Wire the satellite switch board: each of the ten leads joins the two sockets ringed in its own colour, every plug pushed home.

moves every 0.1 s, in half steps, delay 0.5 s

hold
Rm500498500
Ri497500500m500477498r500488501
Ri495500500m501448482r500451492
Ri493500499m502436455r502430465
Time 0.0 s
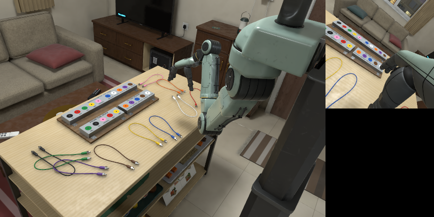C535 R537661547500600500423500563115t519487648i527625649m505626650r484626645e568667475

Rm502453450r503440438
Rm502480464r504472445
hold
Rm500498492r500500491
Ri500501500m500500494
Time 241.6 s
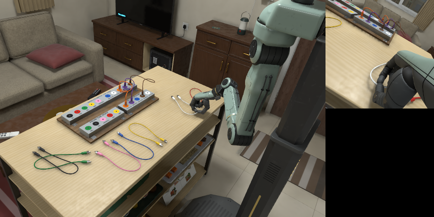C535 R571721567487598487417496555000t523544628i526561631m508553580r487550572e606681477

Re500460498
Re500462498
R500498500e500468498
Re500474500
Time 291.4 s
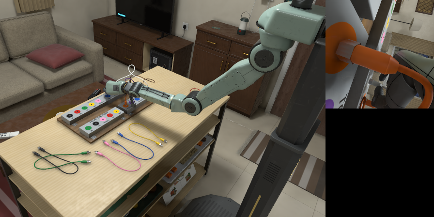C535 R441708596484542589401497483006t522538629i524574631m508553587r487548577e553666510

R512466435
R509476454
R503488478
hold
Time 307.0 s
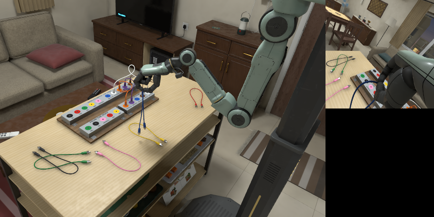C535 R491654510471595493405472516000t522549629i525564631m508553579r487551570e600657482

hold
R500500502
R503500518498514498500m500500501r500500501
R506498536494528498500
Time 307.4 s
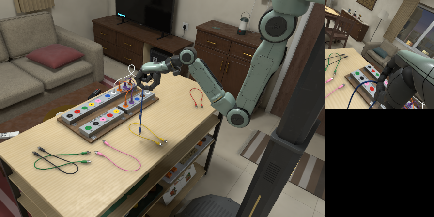C535 R491654513471595494407473526000t522549629i525564631m508553578r487551569e600657482

R505500544490534497500
R505504546490536497500
R505508546492538498500t501505497i500497498
R508510542492538496500i500496498m500500499r500500499
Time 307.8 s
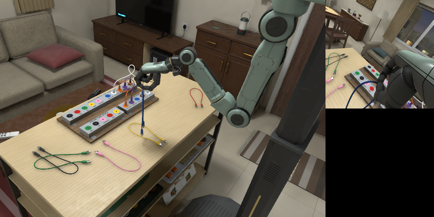C535 R491654513471596494407473526000t522549630i526564631m508553580r487550571e600657482

R510514539490536495500t501506497m500500498r500501498
R510518539490536497500t501507496i501495497m500500497r500501497
R512522539492536498500t501506497i501496498
R514526535492536496500i501495497m500501498r500500498
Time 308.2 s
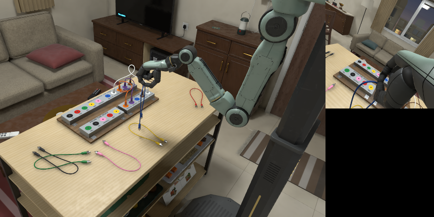C535 R492654522472596495416478549000t522549630i526564631m508553580r487550572e599657483

R514530533492536496500t501507496
R516536531492536496500i501494497
R520538531492536496500m500500499
R524542535494536494500
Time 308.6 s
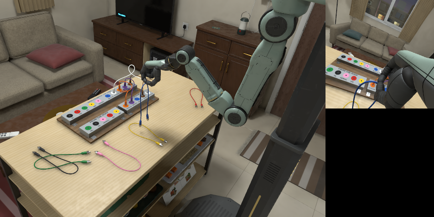C535 R494657531472596495432484572000t522549630i525564631m508553578r487551570e597656484

R528544540496536494500
R530542544496536494500
R533540550498538494500
R535538556500538496500
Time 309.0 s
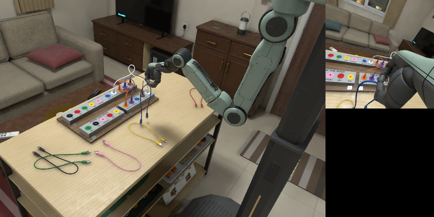C535 R497664539474596496454492589000t522549630i525564631m508554576r487551568e596656484

R540538564500536496500
R546540571502536494500
R550544577504536494500
R552548579504534494500
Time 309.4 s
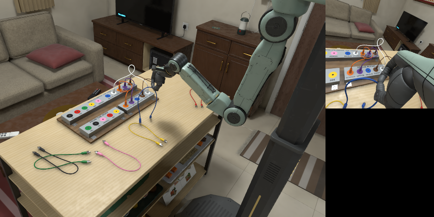C535 R504674548477597498480497598000t522549630i525564631m508554576r487551568e596656484

R548554577502530494500
R544562571502526494500
R541574562502522496500
R535582556502518496500
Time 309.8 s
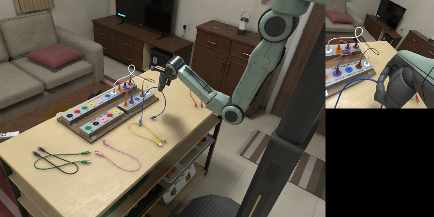C535 R513682562480598504509498600000t522549630i525564631m508554576r487551568e595656486

R531586548500516496500
R526586542500514498500
R520574533500508500500
R517560525500504500500
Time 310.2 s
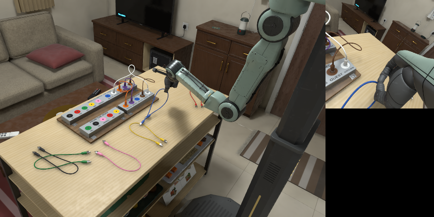C535 R523695579486599509531496595000t522549630i525564631m508554576r487551568e592655490

R513548519
R511542513
R508526506
R502508502i501495497
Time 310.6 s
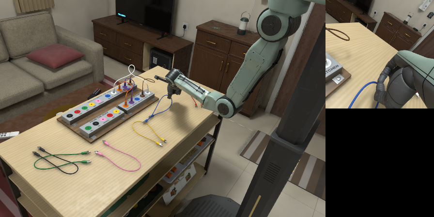C535 R531713590489599511543495590000t522549630i525564631m508554576r487551568e589654495

Rt501505497i501497498
Rt501504498m500499502r500500501
R500500500500498500500m500499503r500499502
R500500504500492500500m500499504r500499503
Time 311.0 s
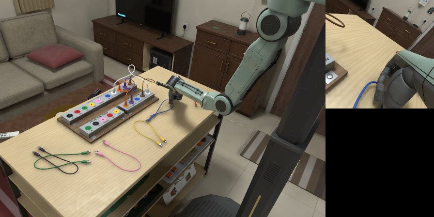C535 R534725595489599510545495589000t522549630i525564631m508554576r487551568e588653498

R500500506500484500500
R500500508500476500500m500500502r500500502
R501500510500468500500
R501500510500464500500
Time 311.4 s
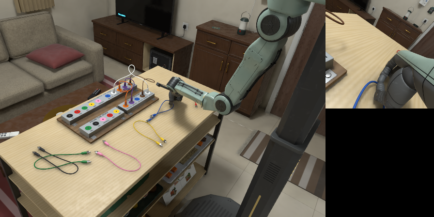C535 R534726595489599511545495589000t522549629i525564631m508554576r487551568e588653498

R501500510500464500500
R499500510500464500500t501505497
R499502512500466502500t501506497i500496498m500500499r500500499
R499502512502466502500i501495498m500501497r500501497
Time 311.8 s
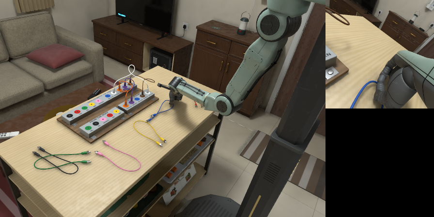C535 R534726596488599509534495594000t522549630i525564631m508553580r487550571e590654498

R499500510502464500500t501507496i501495497
R501500510500464500500i501494497m500501497
R499500512500466500500r500501499
R499500512500466500500
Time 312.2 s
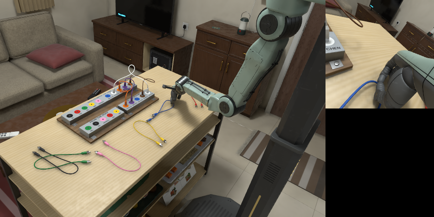C535 R534726598487599505507496600000t522549630i525564631m508553580r487550572e593655497

R499500510500466500500r500500499
R499500510500466502500
R499500512500464502500
R499500512500464500500
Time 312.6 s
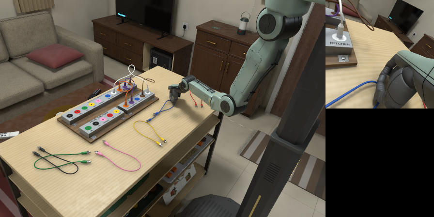C535 R534726601486599502480495598000t522549629i525564631m508554577r487551569e595655498

R499500512500464500500
R499502510500464500500
R499500510500466500500
R500500508500472500500
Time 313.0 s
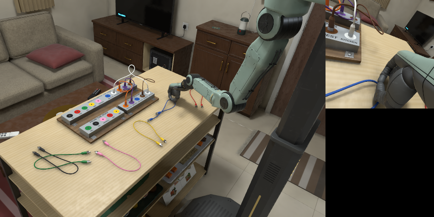C535 R533726603485599498456495590000t522549629i525564631m508554576r487552568e595654503

R500500506500480500500i501495497m500500499
R500500504500488500500t501505497i501497498
Rt501504498m500499502r500499502
Rm500499503r500499503
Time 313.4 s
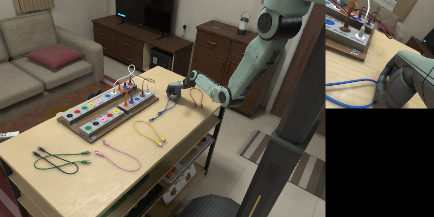C535 R533726605486599495433495574000t522549629i525564631m508554576r487552568e594651511

Rm500499504
hold
Ri500497499m500500502r500500501
R502502500t501501498i500500499m500500503r500499503
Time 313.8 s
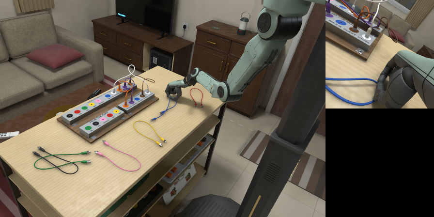C535 R533726606487599493422495562000t522549629i525564631m508554576r487552568e593649517

R502498498t500494499i499506500m500499506r500498506
R500480496498500500500t500490499i498510500m500497506r500499507
R498460494t500490500i499509500m500498505r500499506
R493456486496502502500m500500503
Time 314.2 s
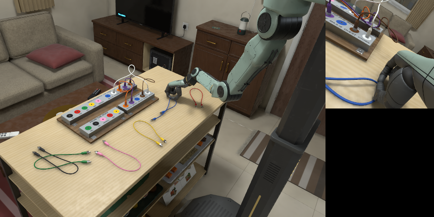C535 R533726606487599493422495562000t522549629i525564631m508553579r487551570e593649517

R490462471492504506500i500502500
R481468449487506509500m500502502
R472470428485506513500t500499500
R467476412483506517500
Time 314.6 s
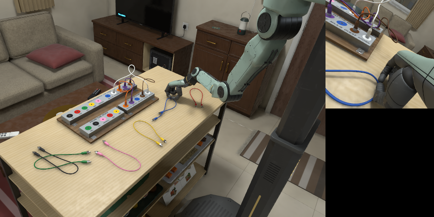C535 R533724606487599492422495562000t522544628i524570631m508552585r487549576e594649516

R465482406481506517500
R465494404481506517500
R463506404481506517500
R463518406479508517500
